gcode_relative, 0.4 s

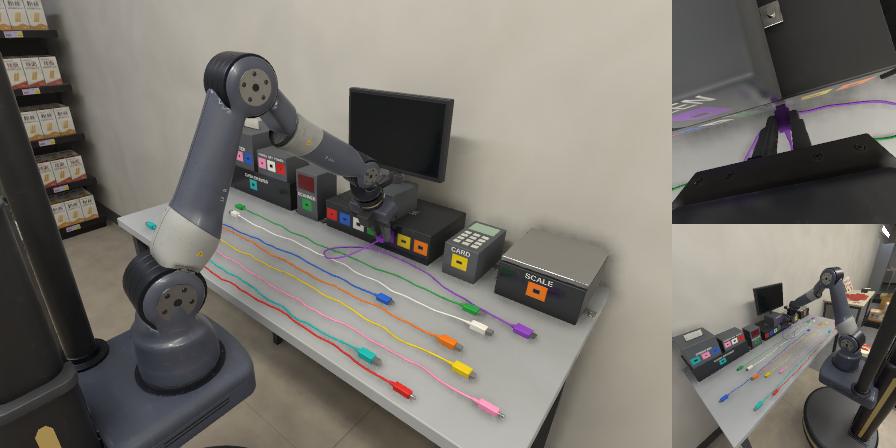R 602 -65 58, 45 1 -89, 1 -100 -1, 20. Base. Camera -186 -618 551, 67 60 -44, 67 -74 0

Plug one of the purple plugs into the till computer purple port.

G91 G1 X6.6 Y0.2 Z0.4 A0.0 B-0.1 C0.0 S0.0
M100 (base) -0.6 0.0 0.0
